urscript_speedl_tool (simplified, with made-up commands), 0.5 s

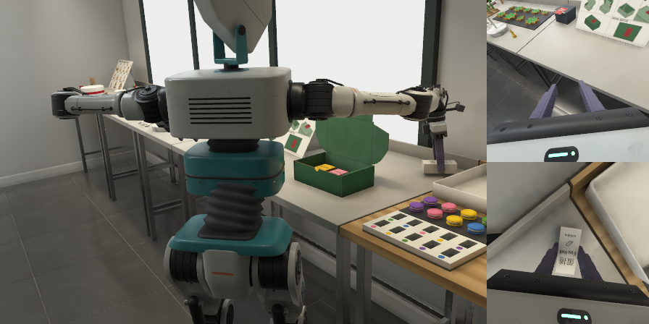R 671 546 1555, 13 99 -3, -21 0 -98, 46. L -247 438 1756, 28 68 68, 93 0 -38, 56. Base. Camera 582, -2 30 95, 100 6 0

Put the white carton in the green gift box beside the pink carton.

right: speedl(in_tool([-0.088, 0.196, -0.112, 0.02, -0.12, -0.40]), a=5)
right: rq_move(167)
left: speedl(in_tool([0.000, 0.000, 0.000, 0.00, 0.00, 0.00]), a=5)
left: rq_move(144)
set_base([0.000, 0.000, 0.000])
